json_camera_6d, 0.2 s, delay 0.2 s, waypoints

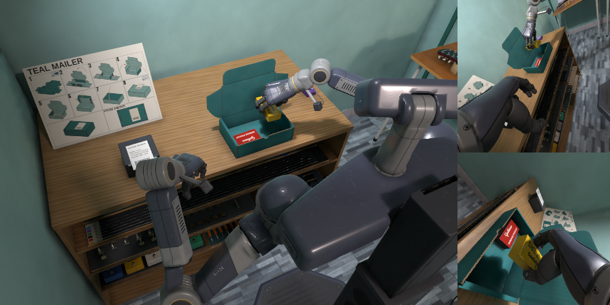R 142 -164 1316, -26 28 93, -92 21 -32, 45, tips 15 14 124, 24 74 125, 6 74 125, -10 43 56, -22 42 51. L -96 87 992, 2 60 80, -36 75 -55, 59, tips 15 -10 124, 24 -84 125, 7 -84 125, -10 -40 67, -21 -38 59. Base. Camera 1839, 1 -66 -75
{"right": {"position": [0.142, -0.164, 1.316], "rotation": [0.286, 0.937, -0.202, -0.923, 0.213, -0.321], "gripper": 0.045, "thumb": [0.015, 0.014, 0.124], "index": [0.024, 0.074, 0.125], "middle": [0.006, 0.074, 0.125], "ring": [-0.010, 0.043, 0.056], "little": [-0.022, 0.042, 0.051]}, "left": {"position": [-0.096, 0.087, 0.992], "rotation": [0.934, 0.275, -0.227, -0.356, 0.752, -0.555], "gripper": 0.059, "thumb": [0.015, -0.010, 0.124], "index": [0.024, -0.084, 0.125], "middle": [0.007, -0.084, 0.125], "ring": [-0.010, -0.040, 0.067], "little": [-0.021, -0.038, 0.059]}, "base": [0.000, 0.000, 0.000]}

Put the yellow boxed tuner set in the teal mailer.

{"right": {"position": [0.155, -0.167, 1.335], "rotation": [0.321, 0.927, -0.194, -0.906, 0.241, -0.347], "gripper": 0.031, "thumb": [0.015, 0.035, 0.120], "index": [0.023, 0.064, 0.123], "middle": [0.006, 0.063, 0.122], "ring": [-0.011, 0.043, 0.055], "little": [-0.021, 0.041, 0.052]}, "left": {"position": [-0.096, 0.088, 0.992], "rotation": [0.934, 0.275, -0.227, -0.356, 0.752, -0.555], "gripper": 0.058, "thumb": [0.015, -0.010, 0.124], "index": [0.024, -0.084, 0.125], "middle": [0.007, -0.084, 0.125], "ring": [-0.010, -0.040, 0.067], "little": [-0.021, -0.039, 0.059]}, "base": [0.000, -0.001, 0.000]}
